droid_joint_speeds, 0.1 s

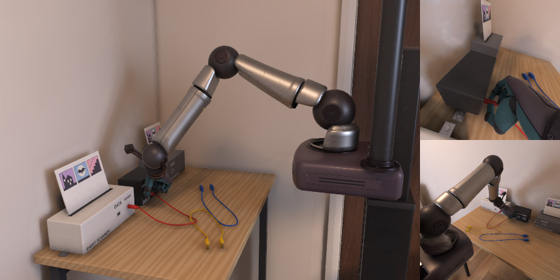R joints 4 69 26 81 92 -63 -9, 650 5 30, 40 -2 -92, -4 -100 0, 0, tips 15 36 105, 18 57 108, 7 45 63, -10 43 56, -22 42 51. Torso joints 719. Base. Camera 8 1177 551, 33 -91 -24, -94 -33 -1

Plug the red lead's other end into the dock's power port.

[0.00, 0.00, 0.00, 0.00, 0.00, 0.00, 0.00, 1.00, 0.000, 0.000, 0.000, 0.000, 0.000, 0.000, 0.000, 0.000, 0.000, 0.000, 0.000, 0.000, 0.000, 0.000, 0.000, 0.000, 0.000, 0.000, 0.00]
